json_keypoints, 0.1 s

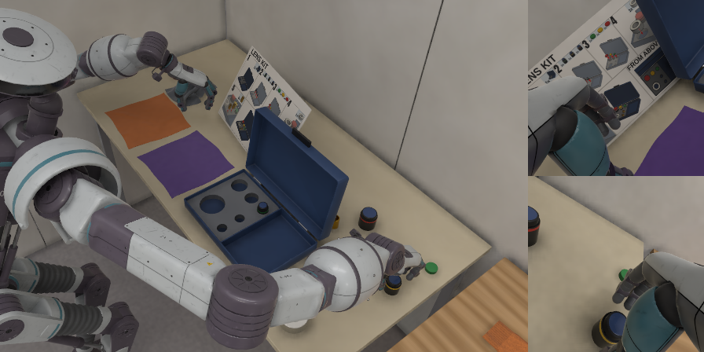R 712 -692 54, -1 1 -100, 98 -18 -1, 70, tips 22 13 154, 30 103 155, 6 104 155. L 641 160 177, 0 0 -100, -89 45 0, 61, tips 22 -18 153, 30 -99 155, 6 -98 154. Base. Camera -86 -1047 1263, 46 53 -72, 77 -64 2
{"right": {"points": [712.6, -693.5, 174.1, 667.5, -684.1, 54.5, 756.1, -700.3, 53.7], "thumb": [21.5, 12.7, 153.5], "index": [29.8, 102.7, 154.7], "middle": [5.7, 103.7, 154.5]}, "left": {"points": [641.0, 159.8, 297.0, 604.9, 178.3, 177.1, 676.8, 142.1, 176.9], "thumb": [21.5, -17.6, 153.4], "index": [29.8, -98.5, 154.7], "middle": [5.9, -98.5, 154.4]}, "base": [0.0, 0.0, 0.000]}

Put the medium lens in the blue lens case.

{"right": {"points": [713.1, -693.6, 167.7, 668.0, -684.2, 48.0, 756.7, -700.4, 47.3], "thumb": [21.5, 12.6, 153.4], "index": [29.8, 102.9, 154.7], "middle": [5.9, 103.1, 154.5]}, "left": {"points": [658.0, 199.1, 299.7, 621.4, 217.1, 179.8, 694.2, 182.0, 179.6], "thumb": [21.7, -18.4, 153.4], "index": [29.8, -98.6, 154.7]}}
